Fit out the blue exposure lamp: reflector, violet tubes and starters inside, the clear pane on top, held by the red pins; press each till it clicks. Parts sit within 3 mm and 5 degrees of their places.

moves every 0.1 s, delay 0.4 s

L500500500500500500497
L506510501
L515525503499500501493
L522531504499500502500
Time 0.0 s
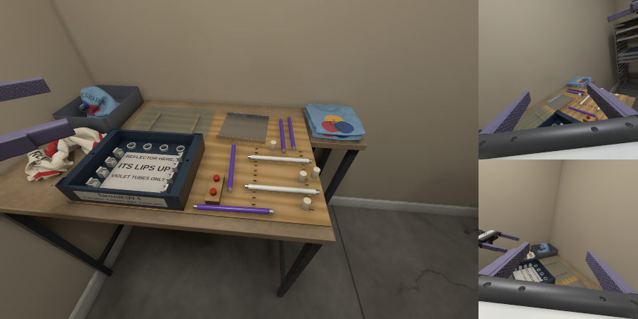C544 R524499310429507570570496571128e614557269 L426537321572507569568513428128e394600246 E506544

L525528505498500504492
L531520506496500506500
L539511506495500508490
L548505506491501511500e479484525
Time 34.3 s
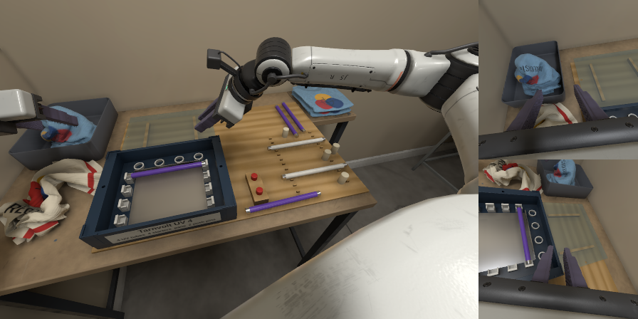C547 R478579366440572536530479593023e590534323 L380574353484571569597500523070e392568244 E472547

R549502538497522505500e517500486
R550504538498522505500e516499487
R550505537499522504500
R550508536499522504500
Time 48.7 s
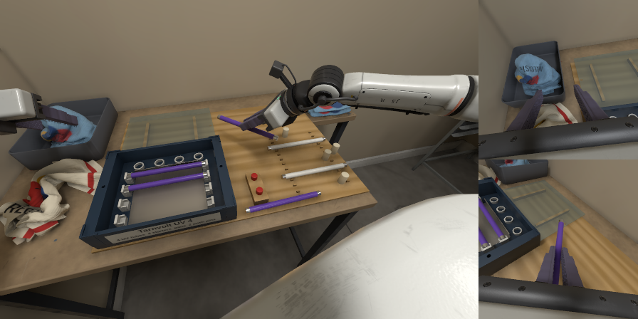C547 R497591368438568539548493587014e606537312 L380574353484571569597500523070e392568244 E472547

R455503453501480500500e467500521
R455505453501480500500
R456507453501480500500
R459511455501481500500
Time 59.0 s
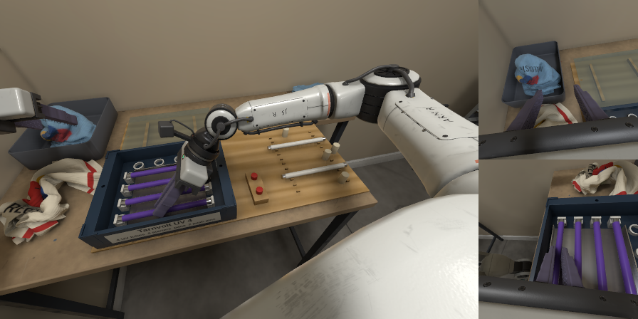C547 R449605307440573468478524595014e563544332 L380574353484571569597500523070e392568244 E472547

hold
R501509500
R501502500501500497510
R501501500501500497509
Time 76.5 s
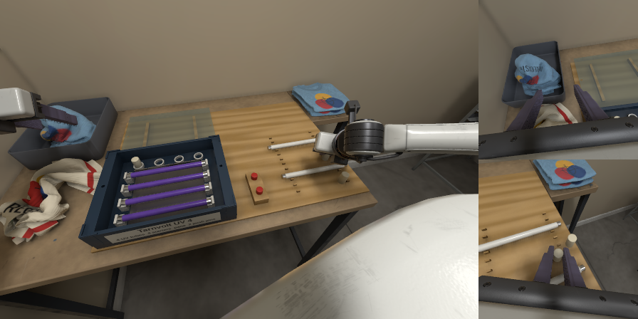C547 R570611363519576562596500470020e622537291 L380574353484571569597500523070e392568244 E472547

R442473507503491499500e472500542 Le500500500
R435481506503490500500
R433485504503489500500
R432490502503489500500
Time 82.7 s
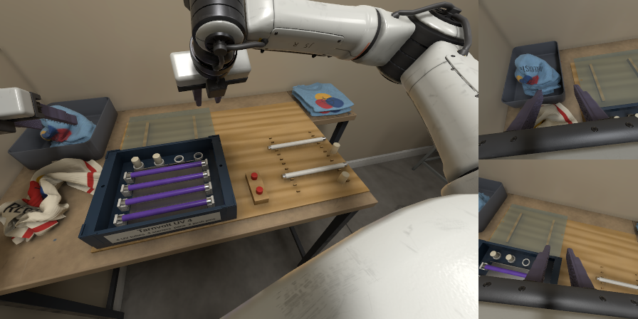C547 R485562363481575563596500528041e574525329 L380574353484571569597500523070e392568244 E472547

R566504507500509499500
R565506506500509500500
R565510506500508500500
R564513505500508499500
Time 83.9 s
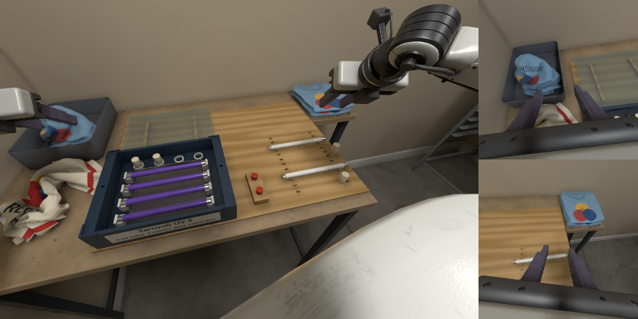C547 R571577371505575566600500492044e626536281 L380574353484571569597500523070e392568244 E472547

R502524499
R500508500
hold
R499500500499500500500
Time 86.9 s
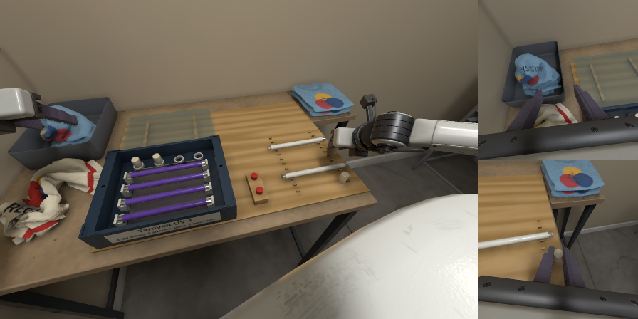C547 R579610370508576565599500488019e627536278 L380574353484571569597500523070e392568244 E472547

R437476510503492499500
R433482508503491500500
R433487506503491501500e468497546
R432490503503491501500e464494544 Le499498499
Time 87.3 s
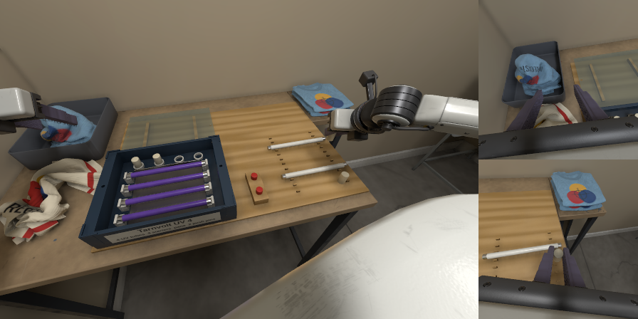C547 R563592374504574567600500495019e624537288 L380574353484571569597500523070e392568244 E472547

R431492501504491501500e460495541
R431494497504490500500e458497537
R431496494503490501500e455497533
R432498490503491501500
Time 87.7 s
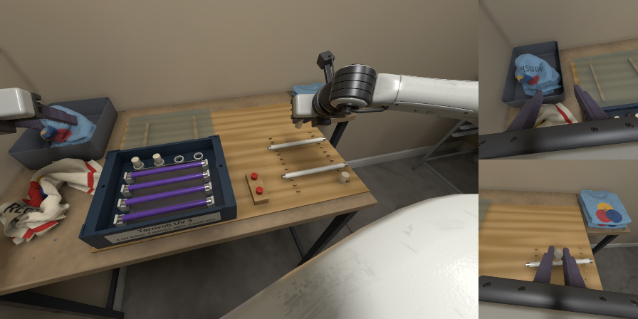C547 R533587376494571570600500508019e609536309 L380575353484571569597500523070e392568244 E472547

R432500487503490501500
R433502484503490501500
R433504482503490502500e449504517
R434507479503490502500e448503512
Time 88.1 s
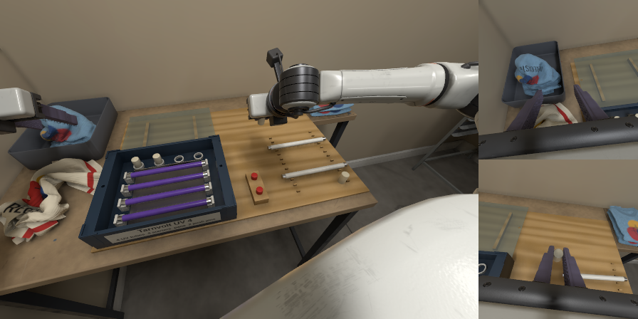C547 R503584374484567572598500522019e589534324 L380574353484571569597500523070e392568244 E472547

R437510476503490501500e448506508
R440516474503491501500e450512503
R446522475502492502500e454514500
R463529481502494502500
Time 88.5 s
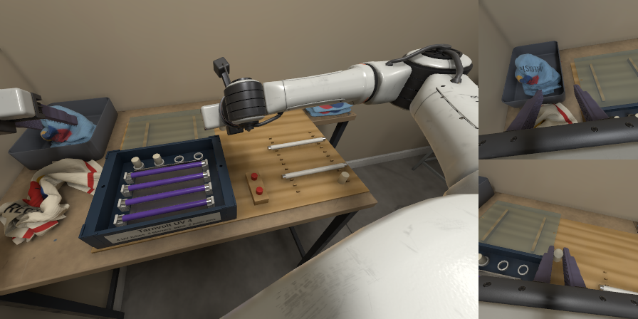C547 R477586368474564572594500534019e566536332 L380574353484571569597500523070e392568244 E472547

R481532489501496501500
R494520496
hold
hold
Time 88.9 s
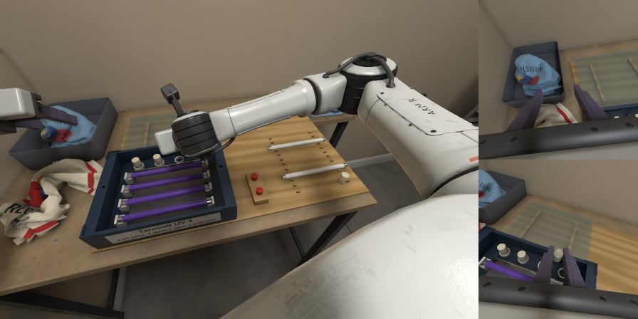C547 R452595356464561571589499546019e546542332 L380574353484571569597500523070e392568244 E472547

hold
hold
hold
R500505501
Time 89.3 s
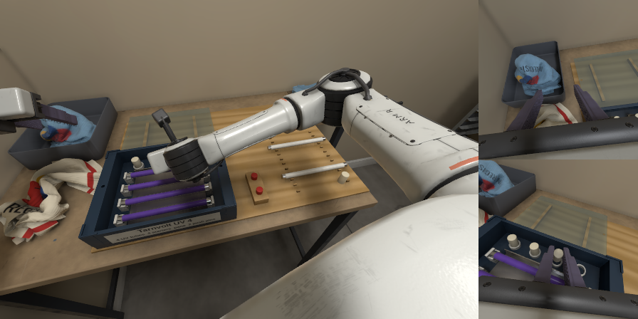C547 R450600355462560570588500547019e545545332 L380574353484571569597500523070e392568244 E472547

R500509501
R501508499498500499500
R501505498496500498500
R500504501492500496500
R499505503488500494500
R499509502489500494500
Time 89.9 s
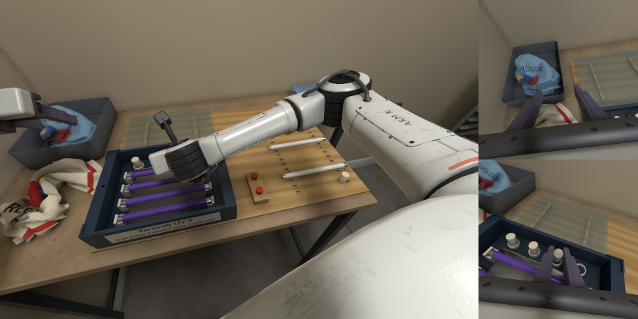C547 R450603355463561570588500547019e545546331 L380574353484571569597500523070e392568244 E472547

R499513502493500496500
R500518501
R500523501498500499500
R500524501
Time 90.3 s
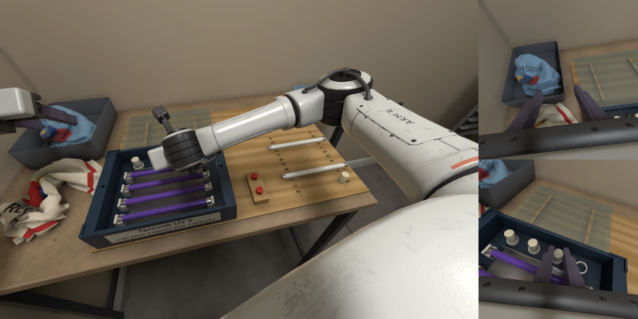C547 R450605356467572561588500547019e544544332 L380574353484571569597500523070e392568244 E472547

hold
hold
R501512500
R501503500497500498510e501493501
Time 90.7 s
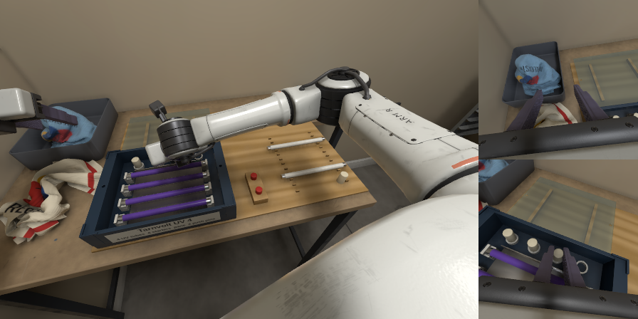C546 R449606357468574559588500547020e543545332 L380574354484570569597500523070e391568245 E472547

R500500500498500499508e498495500
Re499497500
R500500500
R501501499499500499500
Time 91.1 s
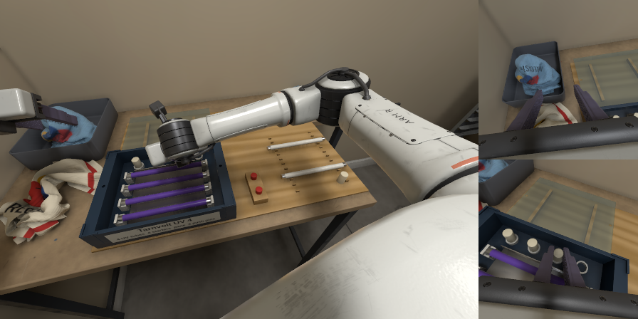C547 R450605356468574559588500547019e543543332 L380574353484571569597500523070e392568244 E472547

hold
R500499500
hold
hold
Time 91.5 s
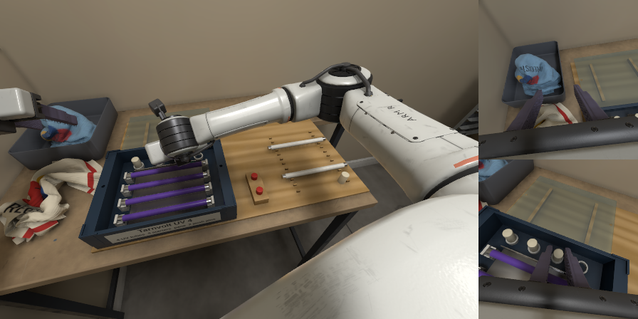C547 R450606356469575558588500547027e543543332 L380574353484571569597500523070e392568244 E472547

hold
hold
R501482500
R504463501
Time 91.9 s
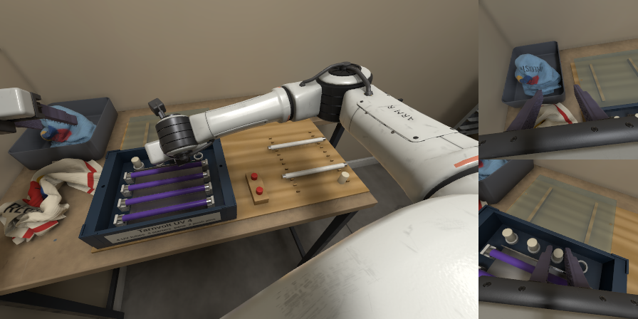C547 R450606356469576558588500547027e543543332 L380574353484571569597500523070e392568244 E472547

R515450504
R528448506500499500503
R542453508
R552463509500499500505
R558472509e561486490
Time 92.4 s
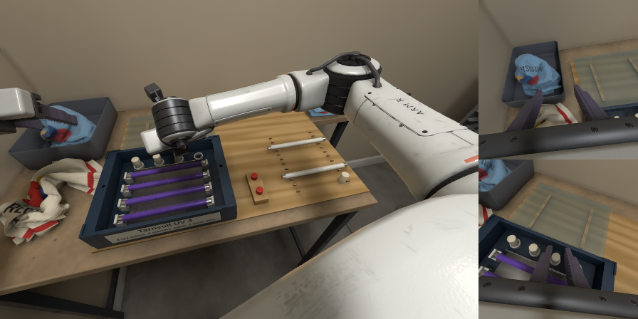C547 R453592356469576558588500547027e547536332 L380574353484571569597500523070e392568244 E472547

R562478507500499500504
R564484504
R565488502499499499504
R566492499499499499500
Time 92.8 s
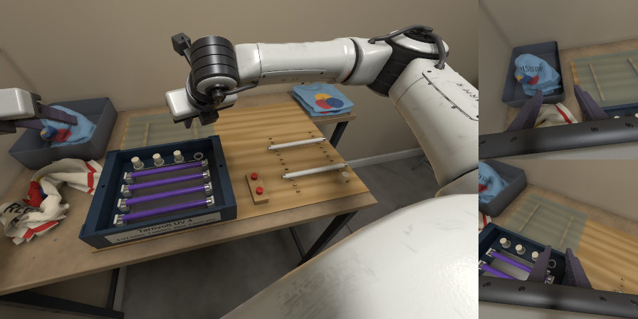C547 R477573360468575558587500549036e570528330 L380574353484571569597500523070e392567244 E472547

R567496496500499499503
R566499493500499499500
R566501490
R565505487499499500500
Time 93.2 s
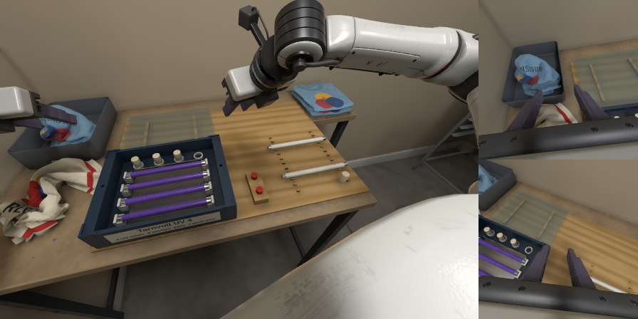C547 R506568360467575557586500550043e599530318 L380574353484571569597500523070e392567244 E472547

R564508484500498500500
R563511481e529517420
R561515479e518518420
R557522477499499499500e508517422
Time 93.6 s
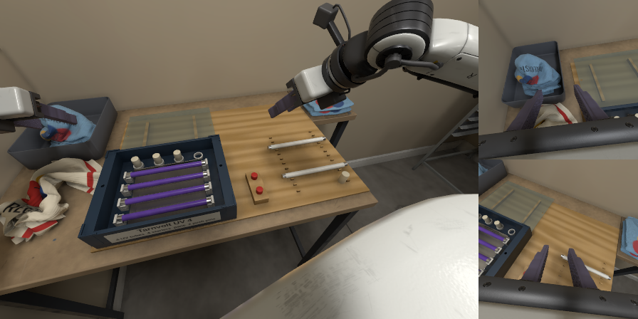C547 R531568356466575556585500552043e622535291 L380574353484571569597500523070e392567244 E472547

R554529476499499499500e499517425
R546539478e492516434
R536548482500499499500e489511448
R522548489e491506469
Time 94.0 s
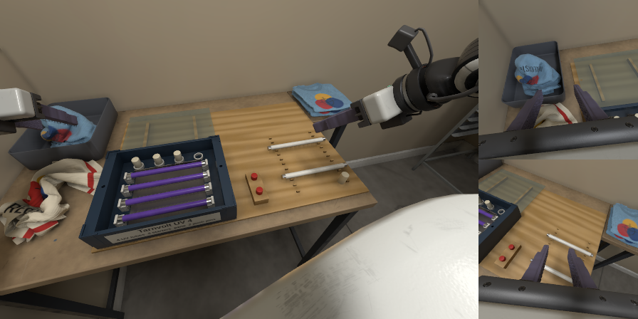C547 R560577345465575555584500554043e631544256 L380574353484571569597500523070e392568244 E472547

R510542495e496503486
R503525499e499502497
R501509499
hold
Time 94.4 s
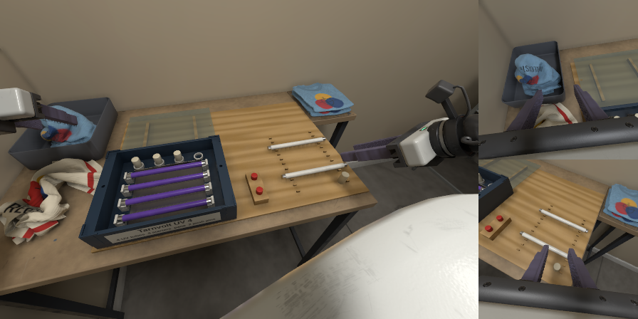C547 R572595339464575555584500555043e627549233 L380574353484571569597500523070e392568244 E472547

hold
hold
hold
R500510501
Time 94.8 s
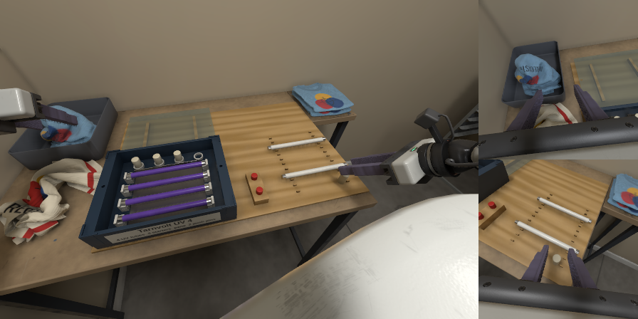C547 R573601339464575555584500555043e626550232 L380574353484571569597500523070e392568244 E472547

R499520501499500501500e502496505
R499524501e504489507
R500522500e504486508
R500513499e502491505
hold
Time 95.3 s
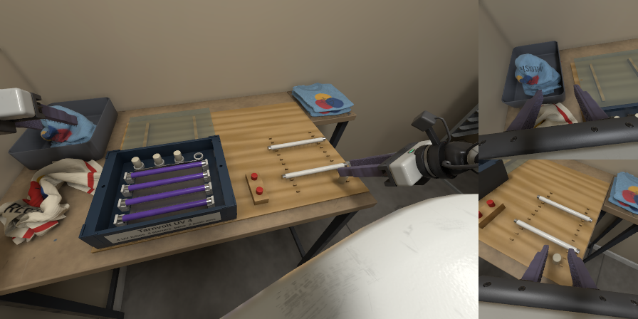C547 R573605339464576555584500555043e627549233 L380574353484571569597500523070e392568244 E472547

R501500500
R501500500500500500460
R500500500500500500460
R500500500500500500460
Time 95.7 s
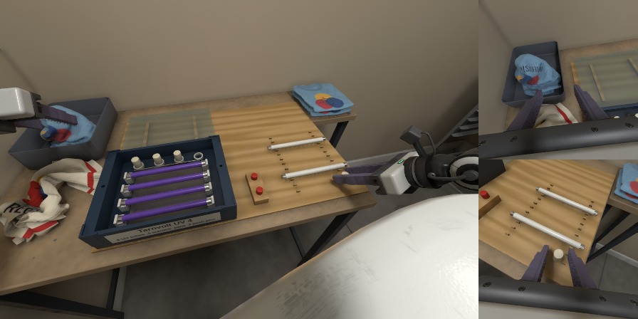C547 R573611339464576555584501555043e628545235 L380574353484571569597500523070e392568244 E472547

R500500500500500500467
hold
hold
hold
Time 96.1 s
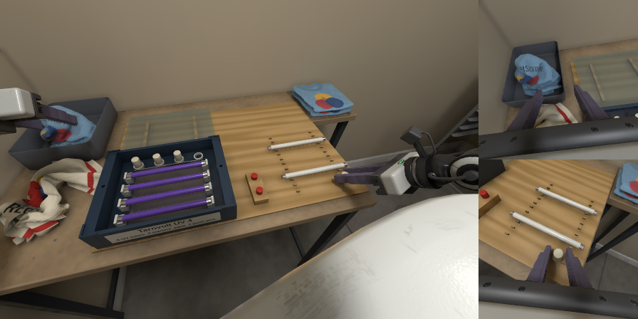C547 R573611339464576555584501555020e628545235 L380574353484571569597500523070e392568244 E472547

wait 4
R499485501
R496469503
R486459511501500500500e504496512
R475455521502501501500e506499531
R464461528e508500550
R455470532502501501500e505498564
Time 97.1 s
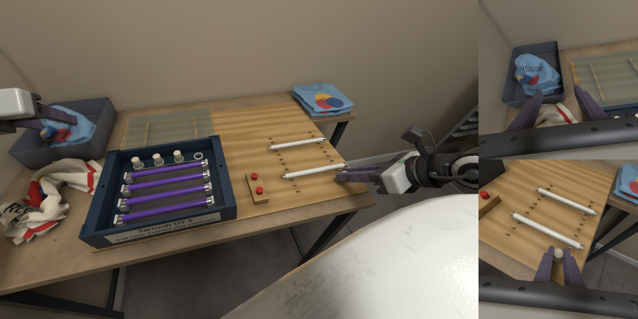C547 R573607339464576555584501554020e628543235 L380574353484571569597500523070e392568244 E472547

R449478533503501502500e500495568
R446483531504501502500e492492570
R444487527504502502500
R441489524503502502500
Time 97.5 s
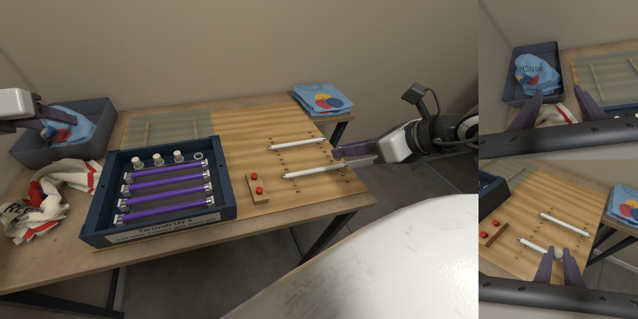C547 R558588350464574556584500554020e631543255 L380574353484571569597500523070e392568244 E472547

R439492519503501502500
R438495515504501503500
R437498509504502503500
R436501504503502502500e448489555
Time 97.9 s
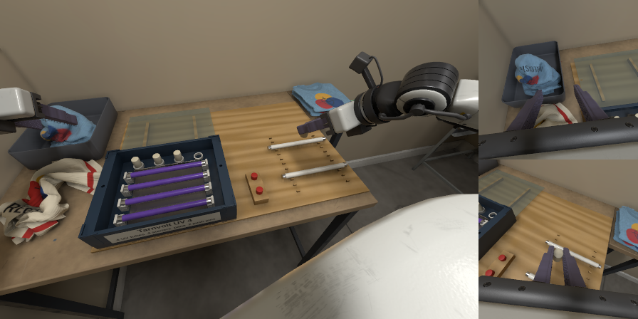C547 R537582362464571560586500552020e624538287 L380574353484571569597500523070e392567244 E472547

R436503500503501502500e445491548
R437506495503501502500e442495541
R439511489503501502500e437502535
R440514486503501502500e435507528
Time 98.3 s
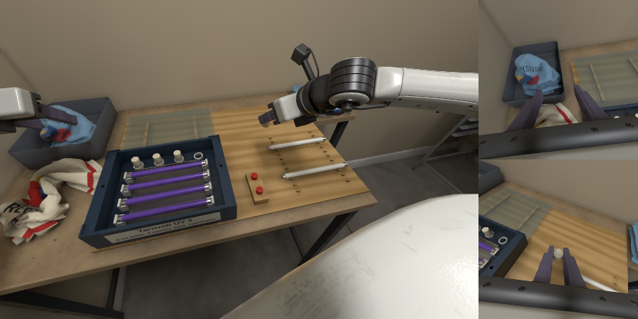C547 R509580367463567565587500550020e605533313 L380574353484571569597500523070e392567244 E472547

R445522483503501502500e438513521
R453531483e445519513 Le499501500
R469533488501500501500e463519506
R486533494
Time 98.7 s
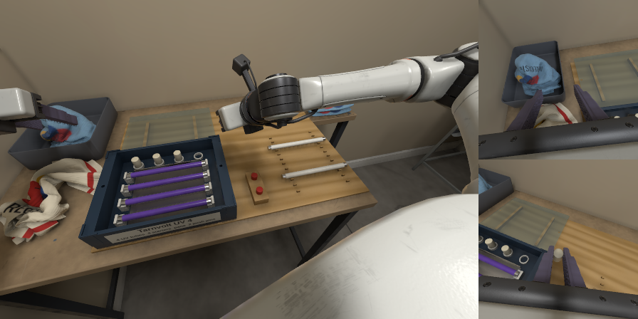C547 R479586364463562569588500548020e578534329 L380575353484571569597500523070e392568244 E472547

R496520498
R500507499
hold
hold
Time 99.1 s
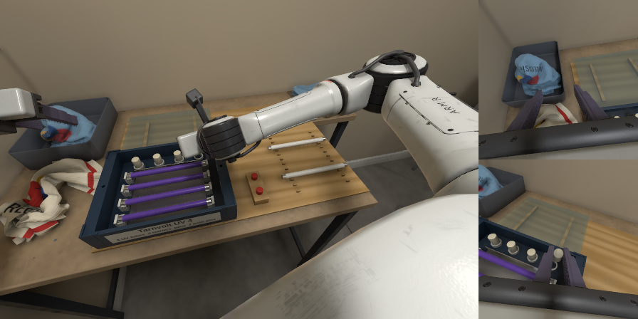C547 R465599359463561570588500547020e560541332 L380574353484571569597500523070e392567244 E472547

R500505499501500501500
R500509498
R501509498499499499500
R501505499496499498500
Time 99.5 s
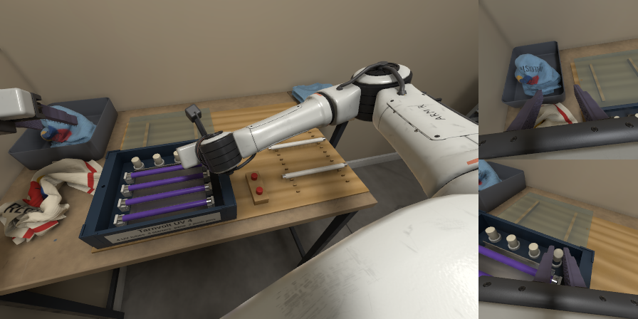C547 R465601359463561570588500547020e560543332 L380574353484571569597500523070e392567244 E472547

R500503501491500496500
R499505502488500493500
R499510501490500494500
R499514501493500497500
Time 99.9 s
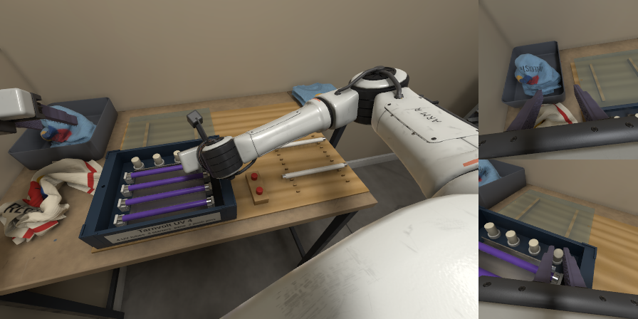C547 R465604358463562569588500548020e560544332 L380574353484571569597500523070e392567244 E472547

R500518500496500498500e496503500
R501523500e498505500
R501524500
hold
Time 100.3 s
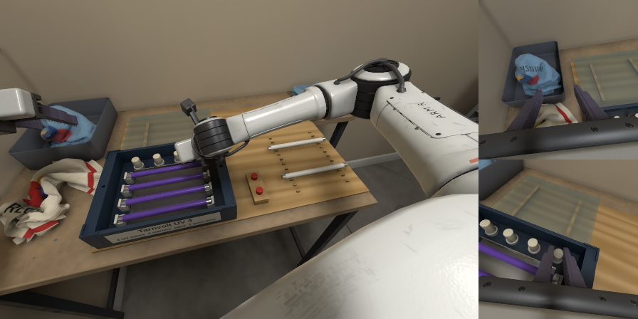C546 R464606359468574560588500547020e558541333 L380574353484571569597500523070e392568244 E472547

hold
R501512499
R501503499496500498510
R500501499497500498508
